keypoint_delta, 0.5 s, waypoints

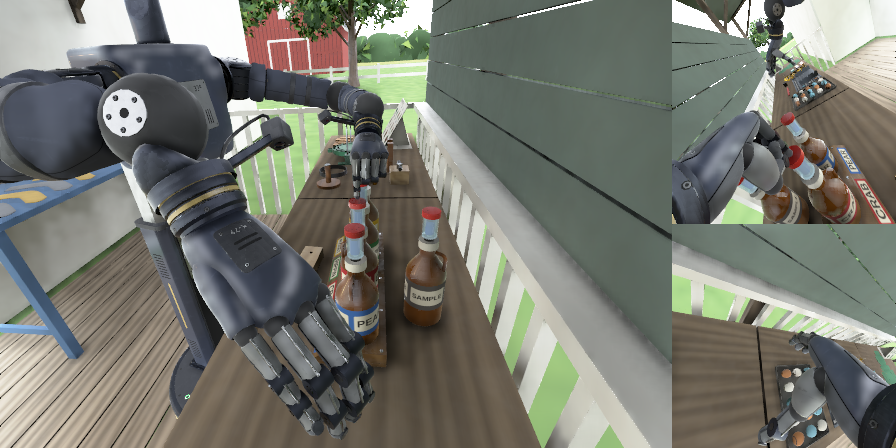R -51 235 192, 0 100 0, 76 0 -65, 96, tips 15 -26 115, 21 120 115, 4 120 116, -13 121 113, -28 116 93. L 32 267 621, -11 94 -33, 2 33 94, 0, tips 21 -44 80, 17 -48 124, 6 -43 74, -10 -40 66, -22 -39 60. Base. Camera 583, -3 48 88, 100 6 0

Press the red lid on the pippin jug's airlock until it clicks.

R500500500t500500500m500500500r500500500l500501499 L506480517495501502492501502t500500499i500500500m500500500r500500500l500500500 B500500500
